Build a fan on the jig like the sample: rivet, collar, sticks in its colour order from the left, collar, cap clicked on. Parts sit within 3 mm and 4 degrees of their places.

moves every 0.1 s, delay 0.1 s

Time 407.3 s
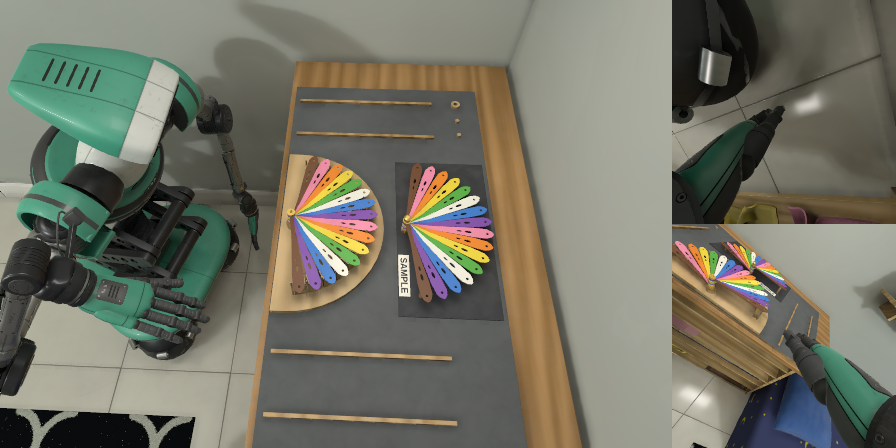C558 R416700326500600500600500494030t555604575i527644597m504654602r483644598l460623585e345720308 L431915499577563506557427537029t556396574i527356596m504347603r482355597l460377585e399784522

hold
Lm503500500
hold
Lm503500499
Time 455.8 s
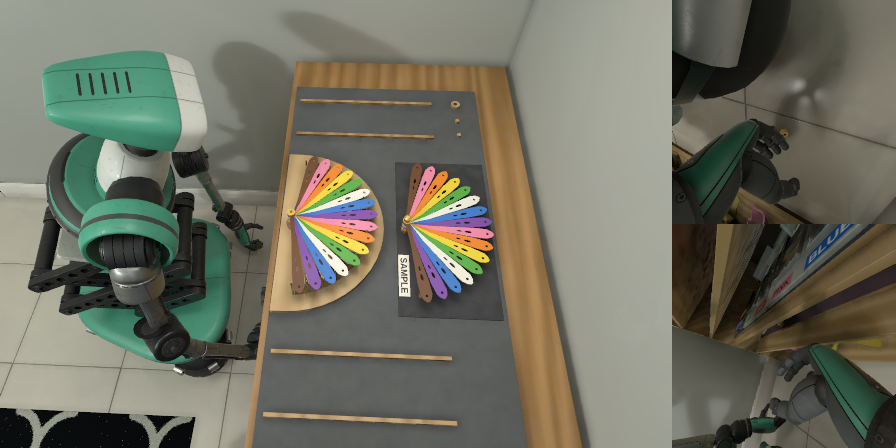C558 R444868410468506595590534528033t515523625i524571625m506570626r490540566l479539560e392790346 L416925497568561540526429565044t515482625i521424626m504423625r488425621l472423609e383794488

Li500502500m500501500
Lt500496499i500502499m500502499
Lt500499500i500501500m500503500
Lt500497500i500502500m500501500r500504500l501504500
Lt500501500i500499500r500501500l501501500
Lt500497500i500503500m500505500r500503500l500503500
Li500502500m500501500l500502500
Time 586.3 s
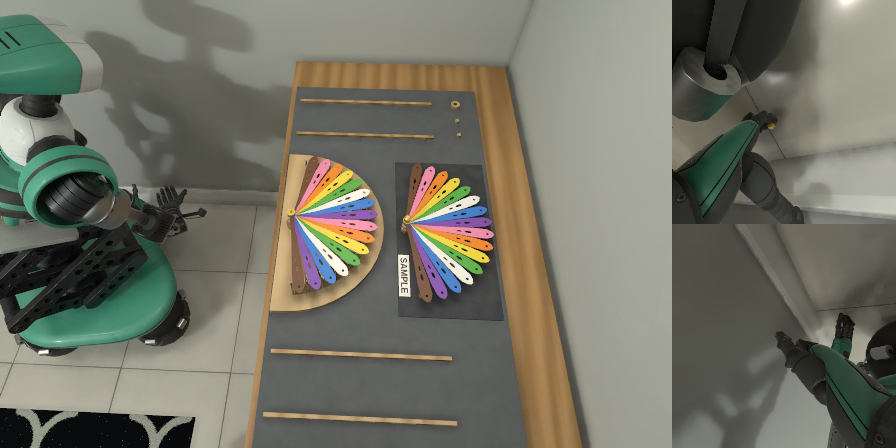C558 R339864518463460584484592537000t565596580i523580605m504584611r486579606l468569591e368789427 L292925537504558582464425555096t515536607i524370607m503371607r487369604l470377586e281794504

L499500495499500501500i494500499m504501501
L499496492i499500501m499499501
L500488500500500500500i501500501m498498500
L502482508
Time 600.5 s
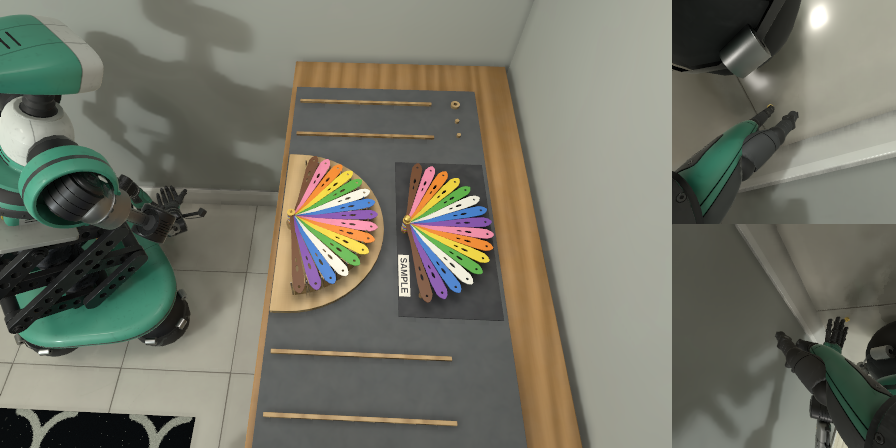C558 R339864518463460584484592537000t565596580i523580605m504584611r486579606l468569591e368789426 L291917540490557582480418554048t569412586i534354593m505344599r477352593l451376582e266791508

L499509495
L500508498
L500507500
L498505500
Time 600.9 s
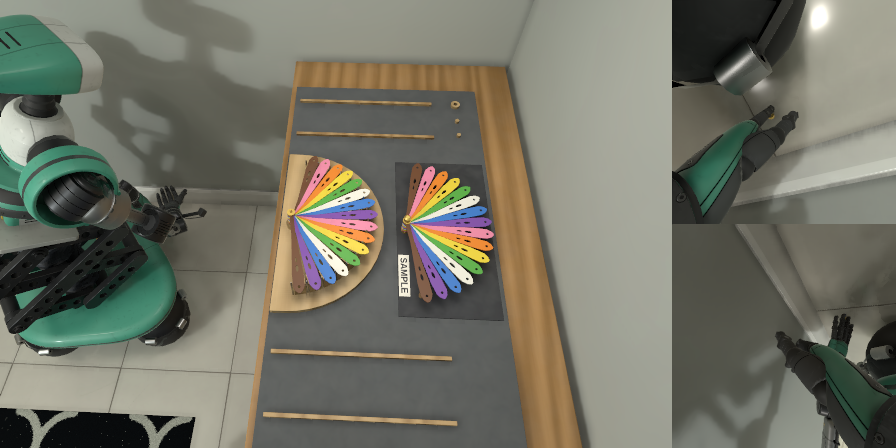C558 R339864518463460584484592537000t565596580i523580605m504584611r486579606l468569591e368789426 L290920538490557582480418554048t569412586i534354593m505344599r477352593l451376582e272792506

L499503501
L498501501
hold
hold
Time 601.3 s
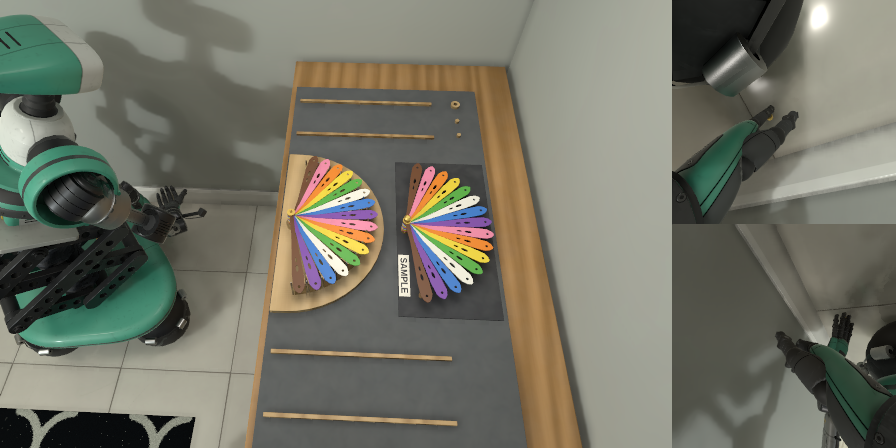C558 R339864518463460584484592537000t565596580i523580605m504584611r486579606l468569591e368789426 L290921538490557582480418554048t569412586i534354593m505344599r477352593l451376582e273793506

hold
L499500500
L498500500
hold
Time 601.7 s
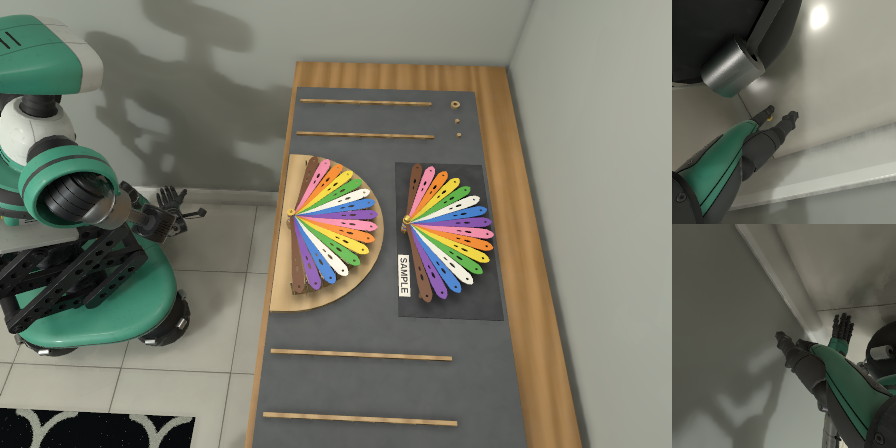C558 R339864518463460584484592537000t565596580i523580605m504584611r486579606l468569591e368789426 L289921538490557582480418554048t569412586i534354593m505344599r477352593l451376582e273793506

L499499500
L499499500
hold
L499500499
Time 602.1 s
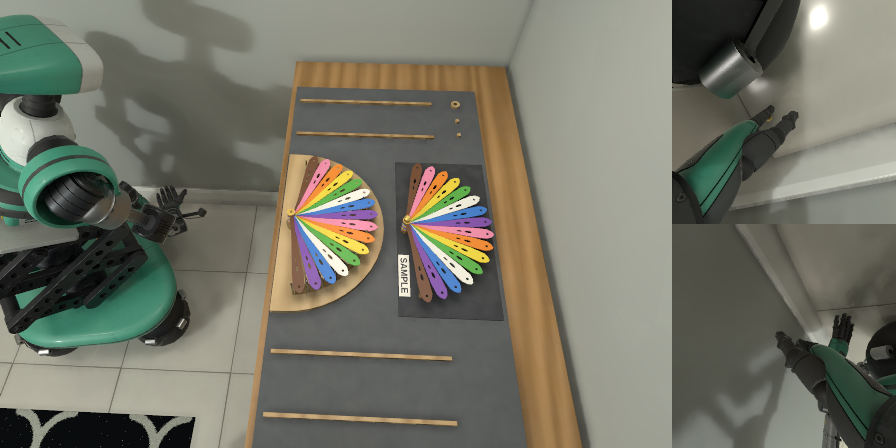C558 R339864518463460584484592537000t565596580i523580605m504584611r486579606l468569591e368789426 L289921538490557582480418554048t569412586i534354593m505344599r477352593l451376582e272793506

hold
L499500499
hold
L499500500
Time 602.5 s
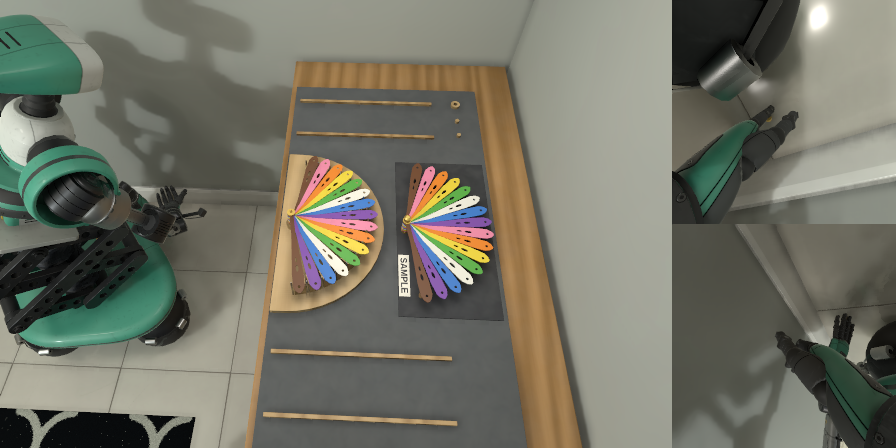C558 R339864518463460584484592537000t565596580i523580605m504584611r486579606l468569591e368789426 L289921538490557582480418554048t569412586i534354593m505344599r477352593l451376582e272793505

L499499500
L499499500
hold
L499500500
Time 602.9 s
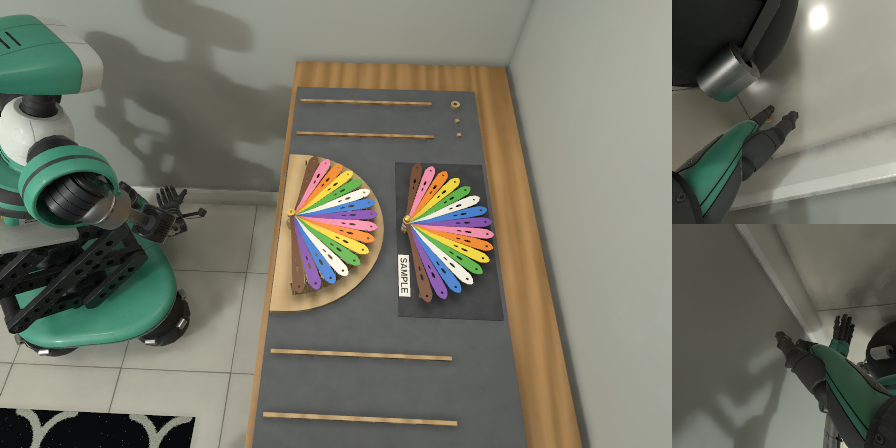C558 R339864518463460584484592537000t565596580i523580605m504584611r486579606l468569591e368789426 L288921538490557582480418554048t569412586i534354593m505344599r477352593l451376582e272792505

hold
hold
L499500500
hold
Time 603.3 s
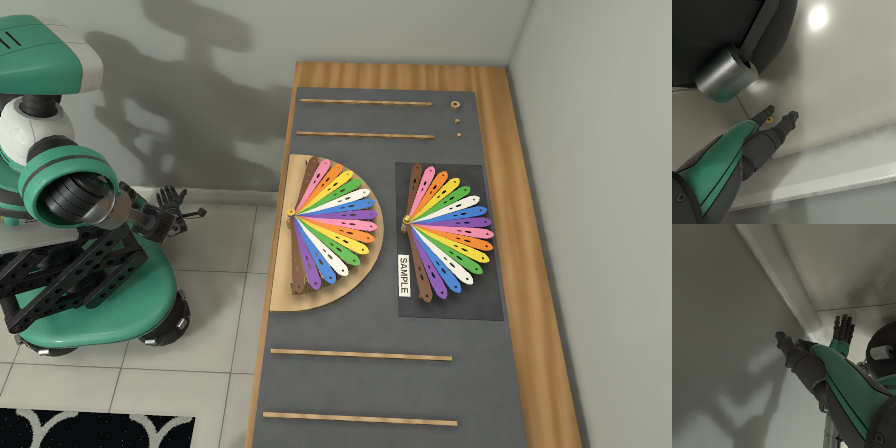C558 R339864518463460584484592537000t565596580i523580605m504584611r486579606l468569591e368789426 L288921538490557582480418554048t569412586i534354593m505344599r477352593l451376582e272792505

hold
L499499500
hold
hold
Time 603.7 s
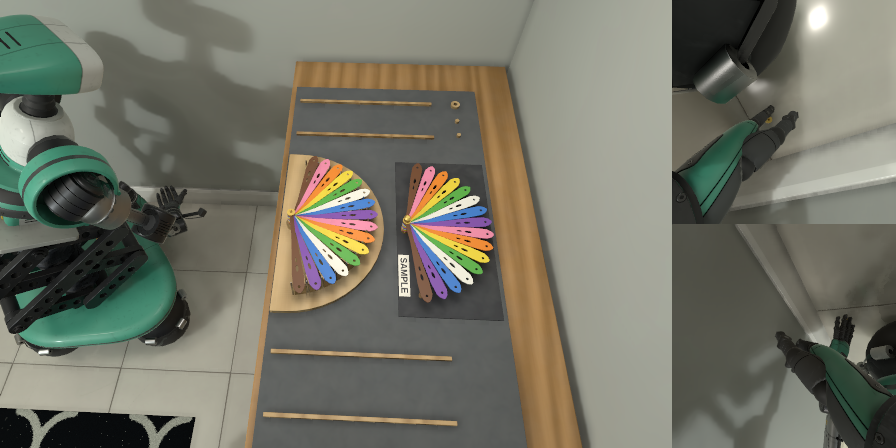C558 R339864518463460584484592537000t565596580i523580605m504584611r486579606l468569591e368789426 L287921538490557582480418554048t569412586i534354593m505344599r477352593l451376582e271792505

L499500500
hold
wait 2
L499500500
hold
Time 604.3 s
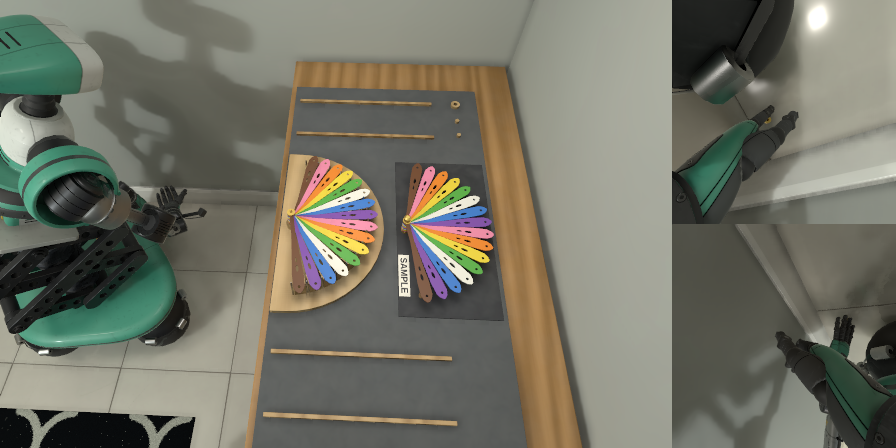C558 R339864518463460584484592537000t565596580i523580605m504584611r486579606l468569591e368789426 L287921538490557582480418554048t569412586i534354593m505344599r477352593l451376582e271792505

hold
L500499500
L501498498
L501497497
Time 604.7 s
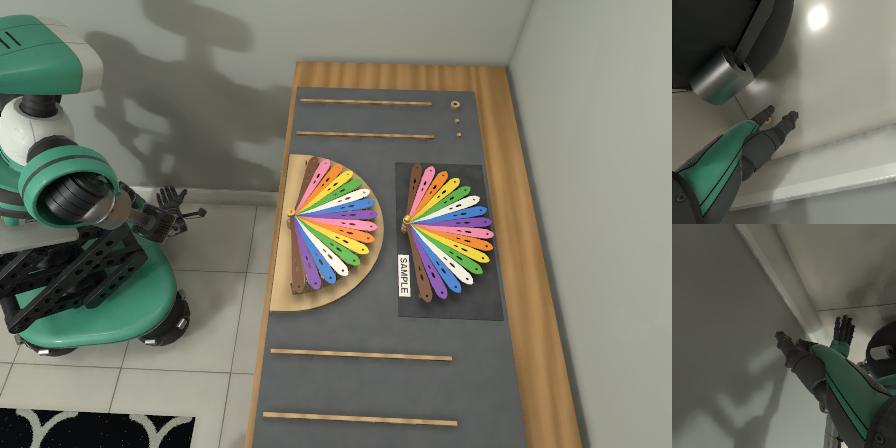C558 R339864518463460584484592537000t565596580i523580605m504584611r486579606l468569591e368789426 L287921538490557582480418554048t569412586i534354593m505344599r477352593l451376582e271792505

L502494497
L503490499
L507488505
L511488510
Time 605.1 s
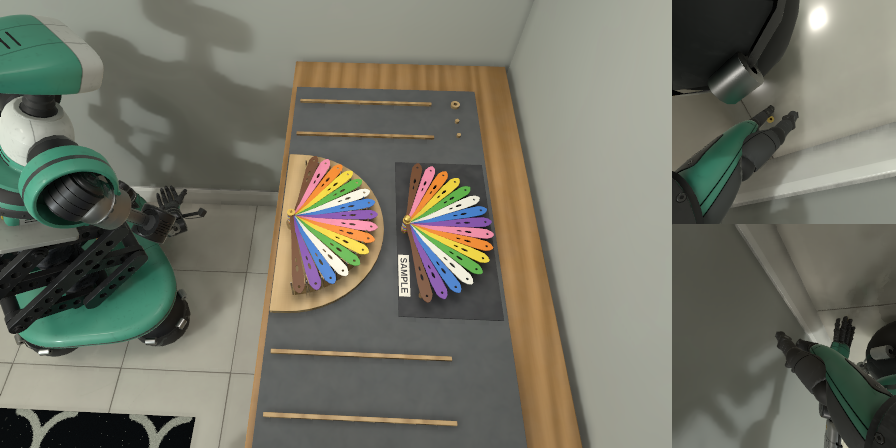C558 R339864518463460584484592537000t565596580i523580605m504584611r486579606l468569591e368789426 L289918538490557582480419554048t569412586i534354593m505344599r477352593l451376582e266791507

L516490515
L518494516
L513497511
L504499505
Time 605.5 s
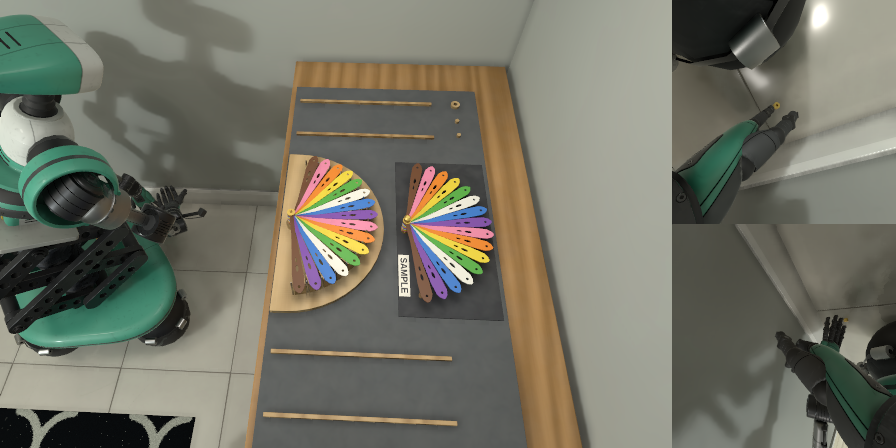C558 R339864518463460584484592537000t565596580i523580605m504584611r486579606l468569591e368789426 L295915543490557582480418554048t569412586i534354593m505344599r477352593l451376582e267790511

hold
hold
hold
L493500498
L487500497
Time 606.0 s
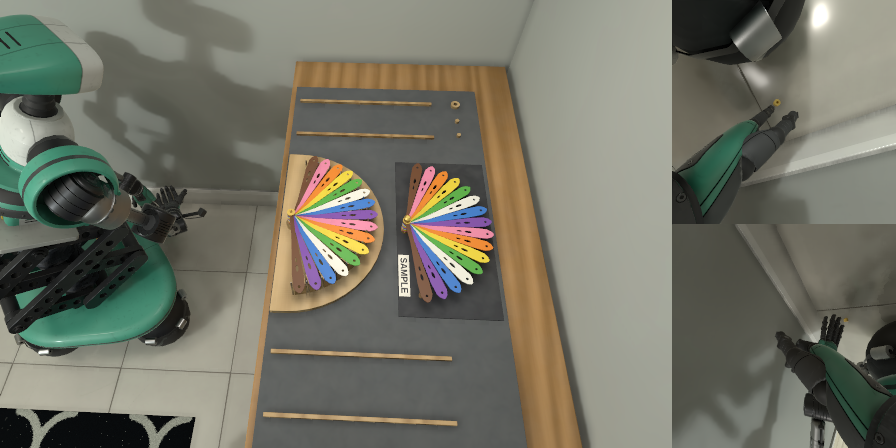C558 R339864518463460584484592537000t565596580i523580605m504584611r486579606l468569591e368789426 L294915543490557582480418554048t569412586i534354593m505344599r477352593l451376582e266790511

L482501496
L483502497
L482504496
L486505497
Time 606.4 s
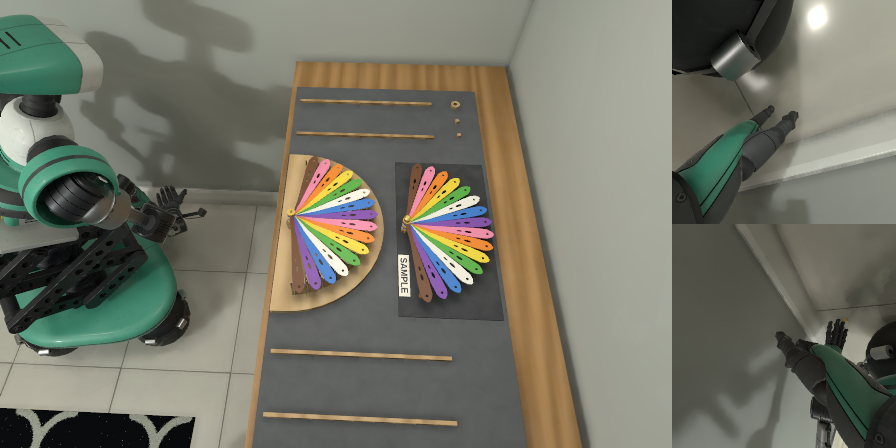C558 R339864518463460584484592537000t565596580i523580605m504584611r486579606l468569591e368789426 L287916542490557582480418554048t569412586i534354593m505344599r477352593l451376582e263789509

L490507497
L493507498
L496507498
L498505499
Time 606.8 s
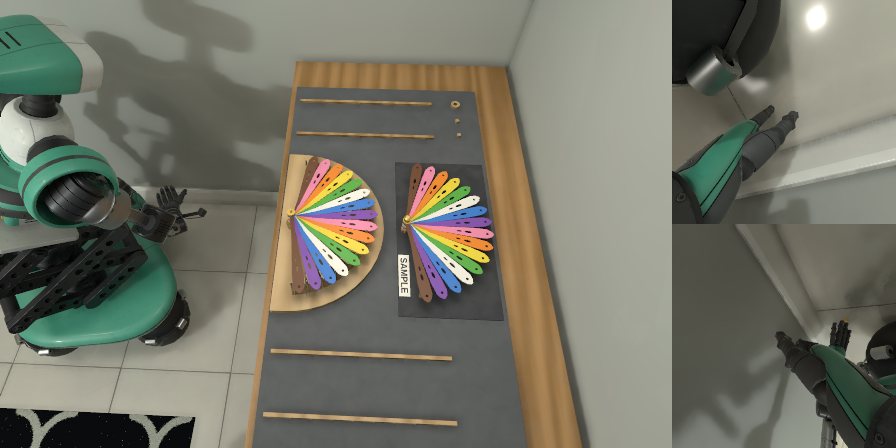C558 R339864518463460584484592537000t565596580i523580605m504584611r486579606l468569591e368789426 L283919541490557582480418554048t569412586i534354593m505344599r477352593l451376582e266791507

L499504499
L499503500
L499502500
L499502500
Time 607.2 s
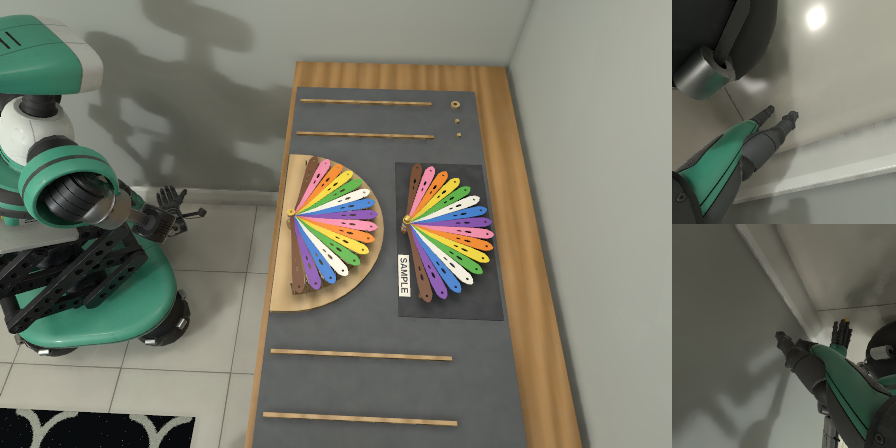C558 R339864518463460584484592537000t565596580i523580605m504584611r486579606l468569591e368789426 L283920541490557582480418554048t569412586i534354593m505344599r477352593l451376582e268791507

L499502499
hold
L499501500
L499501500
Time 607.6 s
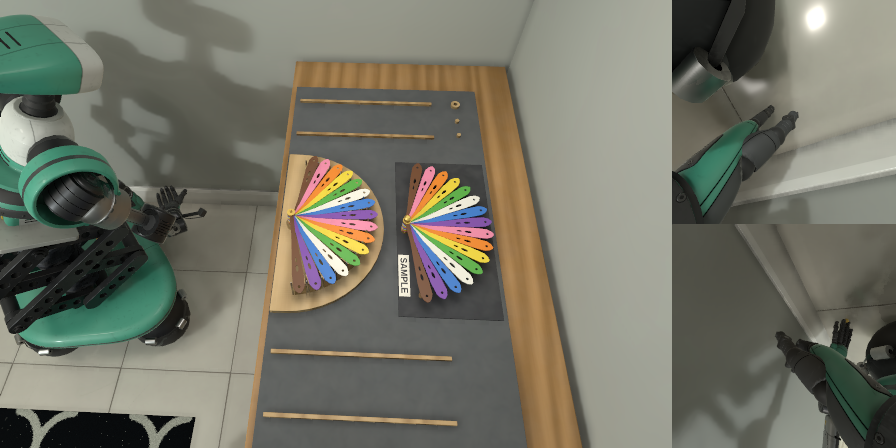C558 R339864518463460584484592537000t565596580i523580605m504584611r486579606l468569591e368789426 L282921541490557582480418554048t569412586i534354593m506344599r477352593l451376582e269792506

L498501500m500498497
L497501500m500499498
hold
L498500499
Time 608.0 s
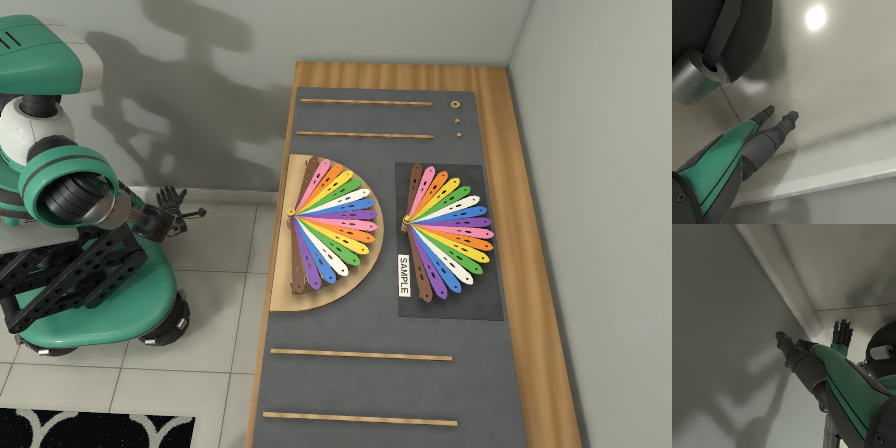C558 R339864518463460584484592537000t565596580i523580605m504584611r486579606l468569591e368789426 L282922541490557582480418554047t569412586i534354593m506345601r477352593l451376582e270792506

L498500499
Lm500497496
L498500500
L498499500
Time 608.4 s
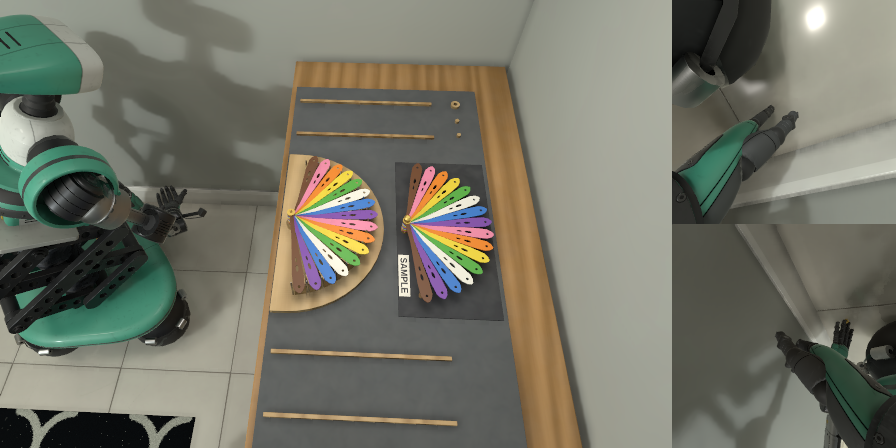C558 R339864518463460584484592537000t565596580i523580605m504584611r486579606l468569591e368789426 L281922540490557582480418554048t569412586i534354593m506344600r477352593l451376582e270792506

L497497499
L498495500
L499492501
L501490500
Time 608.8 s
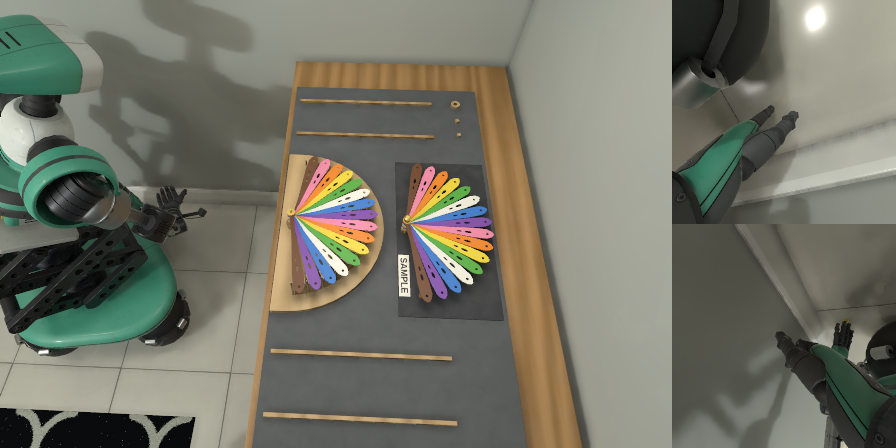C558 R339864518463460584484592537000t565596580i523580605m504584611r486579606l468569591e368789426 L280920540490557582480418554048t569412586i534354593m506344599r477352593l451376582e266791507

L506488501
L512489502
L518491505
L523494506
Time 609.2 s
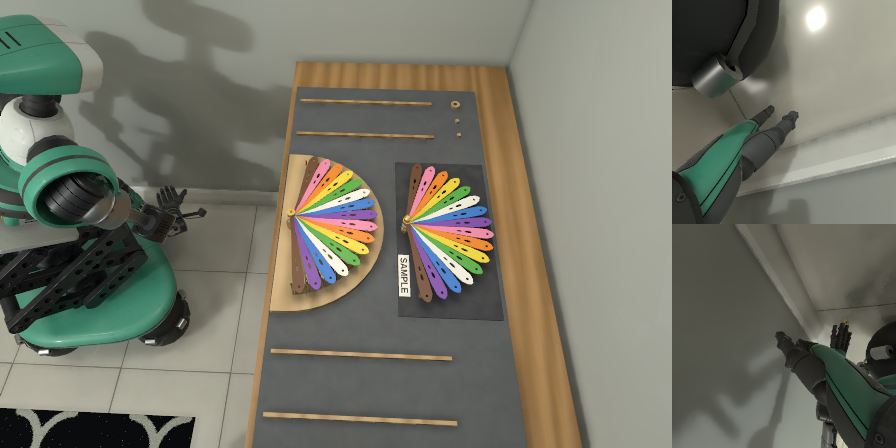C558 R339864518463460584484592537000t565596580i523580605m504584611r486579606l468569591e368789426 L284916541490557582480418554048t569412586i534354593m506344599r477352593l451376582e262789509

L526497506
L524499505
L514500504
L505500502
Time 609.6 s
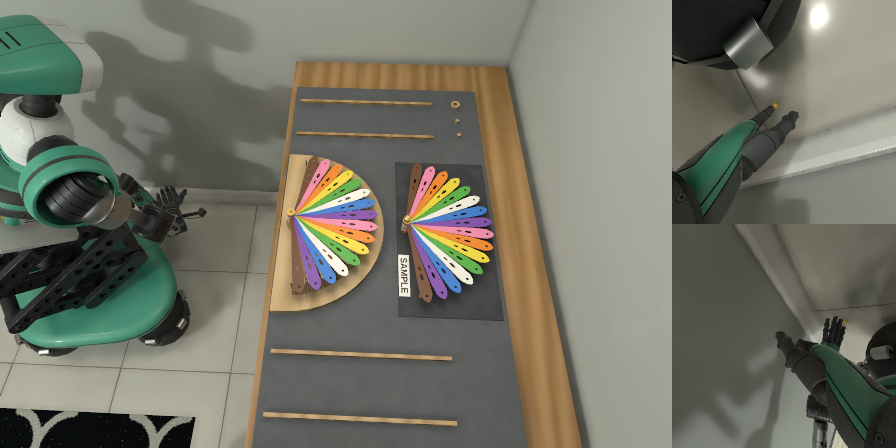C558 R339864518463460584484592537000t565596580i523580605m504584611r486579606l468569591e368789426 L293915543490557582480418554048t569412586i534354593m506344599r477352593l451376582e266790511

hold
hold
hold
L494498502
L488498506
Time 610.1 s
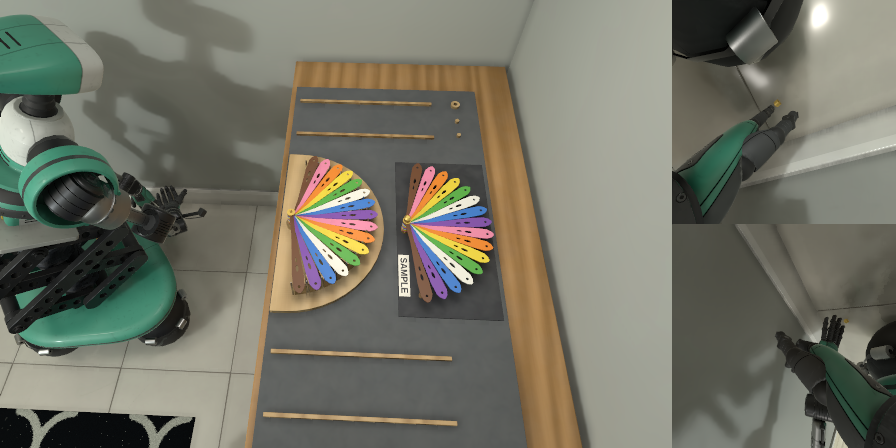C558 R339864518463460584484592537000t565596580i523580605m504584611r486579606l468569591e368789426 L293915544490557582480418554048t569412586i534354593m506344599r477352593l451376582e266790511

L482500508
L481504507
L482508504
L487511501
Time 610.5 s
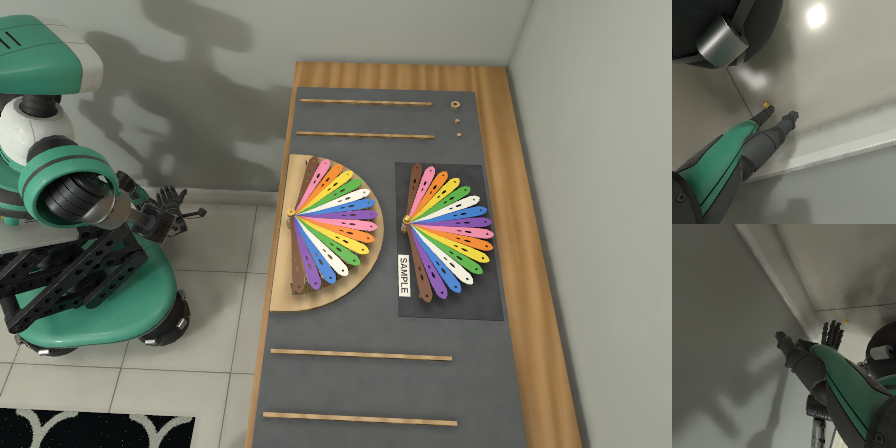C558 R339864518463460584484592537000t565596580i523580605m504584611r486579606l468569591e368789426 L286917546490557582480418554048t569412586i534354593m506344599r477352593l451376582e264789511

L493511499
L498509499
L501507498
L501504497
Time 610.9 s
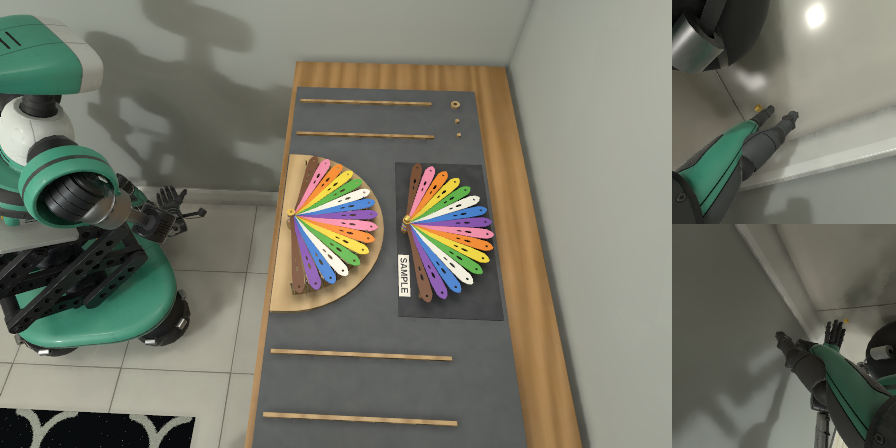C558 R339864518463460584484592537000t565596580i523580605m504584611r486579606l468569591e368789426 L284921546490557582480418554048t569412586i534354593m506344599r477352593l451376582e271792509

L500502498
L500501498
L501500498
L501500498
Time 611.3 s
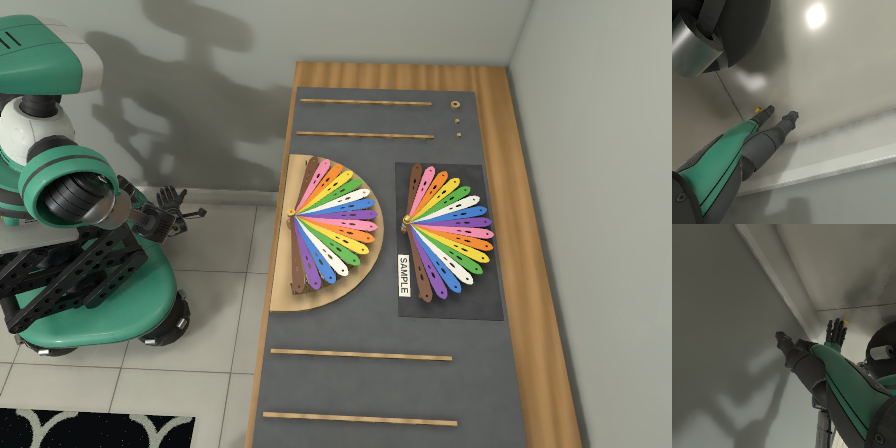C558 R339864518463460584484592537000t565596580i523580605m504584611r486579606l468569591e368789426 L284921545490557582480418554048t569412586i534354593m506344599r477352593l451376582e272792508

L500500498
L500500498
L500499498
hold
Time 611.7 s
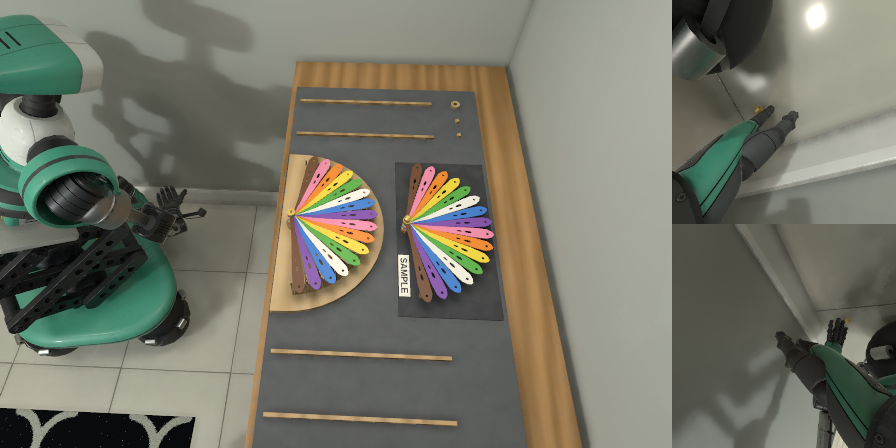C558 R339864518463460584484592537000t565596580i523580605m504584611r486579606l468569591e368789426 L284921544490557582480418554048t569412586i534354593m506344599r477352593l451376582e272792508

L500500498
L501500498
L501500498
L500499499
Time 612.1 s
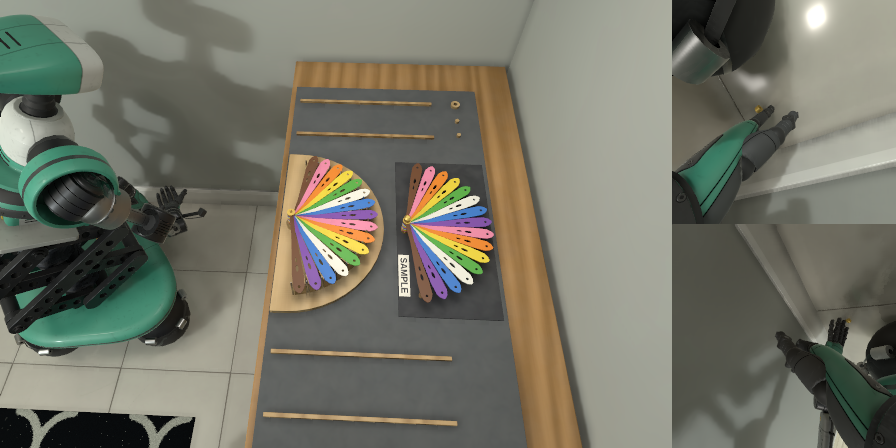C558 R339864518463460584484592537000t565596580i523580605m504584611r486579606l468569591e368789426 L285921544490557582480418554048t569412586i534354593m506344599r477352593l451376582e272792507

L500500498
hold
L501500498
hold
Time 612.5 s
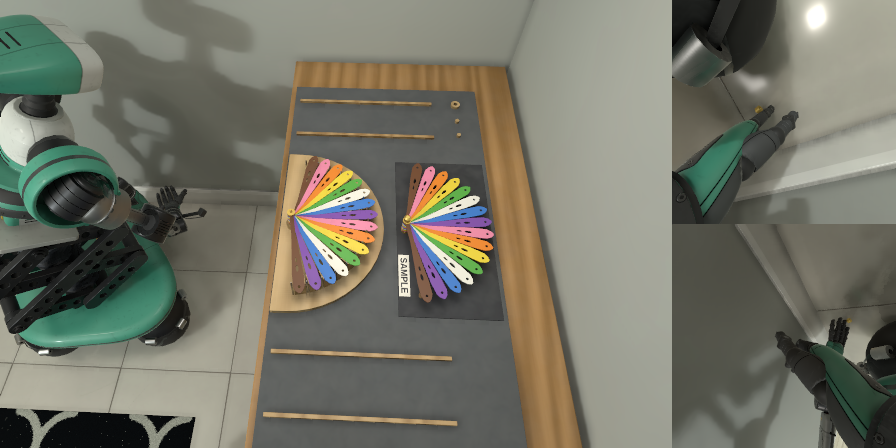C558 R339864518463460584484592537000t565596580i523580605m504584611r486579606l468569591e368789426 L285921543490557582480418554048t569412586i534354593m506344599r477352593l451376582e271792507

L501499498
L501499498
L500500498
L500500498
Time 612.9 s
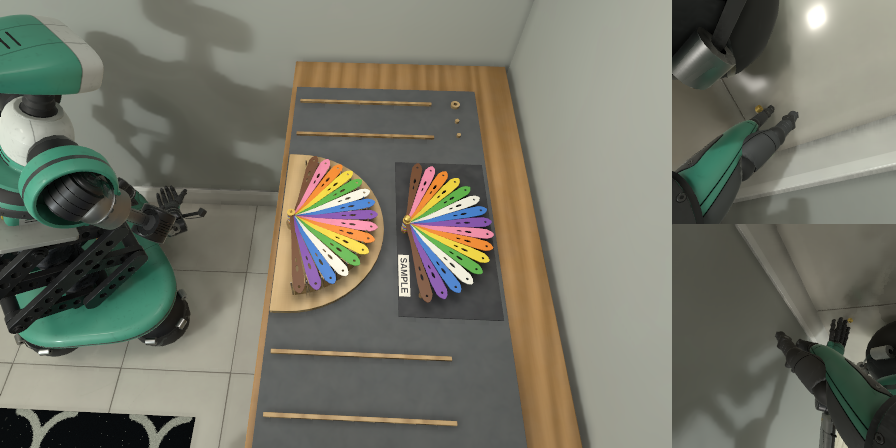C558 R339864518463460584484592537000t565596580i523580605m504584611r486579606l468569591e368789426 L285921542490557582480418554048t569412586i534354593m506344599r477352593l451376582e271792507

hold
L501500498
hold
L501500498
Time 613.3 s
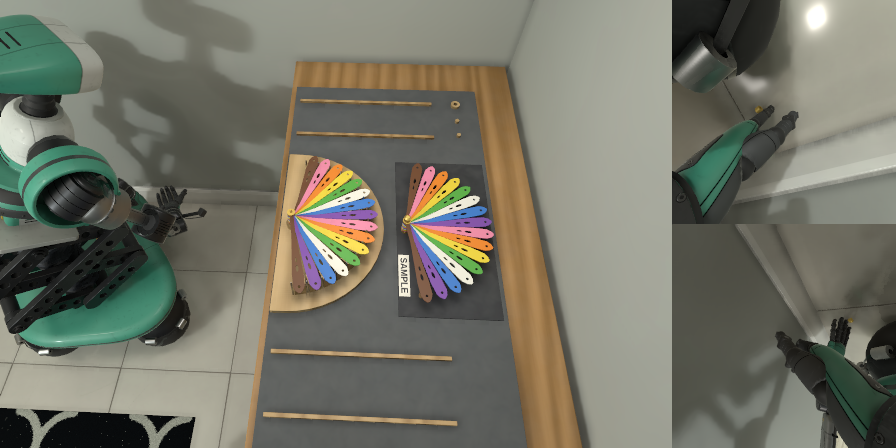C558 R339864518463460584484592537000t565596580i523580605m504584611r486579606l468569591e368789426 L285921541490557582480418554048t569412586i534354593m506344599r477352593l451376582e271792506

L501499498
hold
L500500498
L500500498
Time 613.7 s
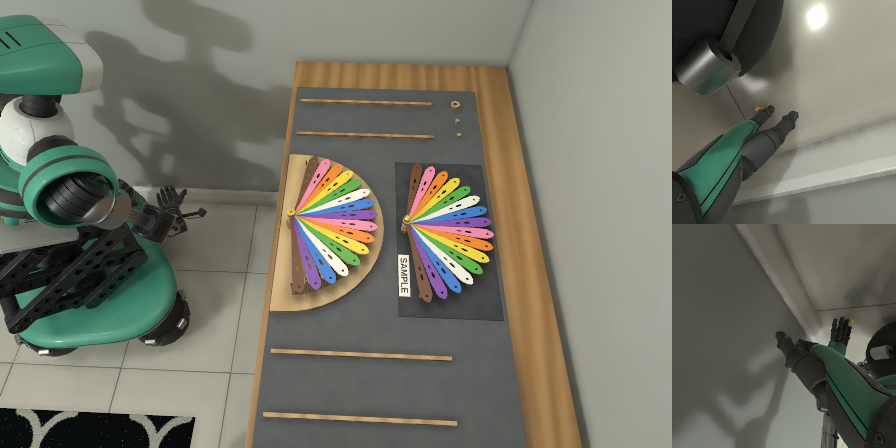C558 R339864518463460584484592537000t565596580i523580605m504584611r486579606l468569591e368789426 L285921541490557582480418554048t569412586i534354593m506344599r477352593l451376582e271792506

L501500498
hold
L500500498
hold
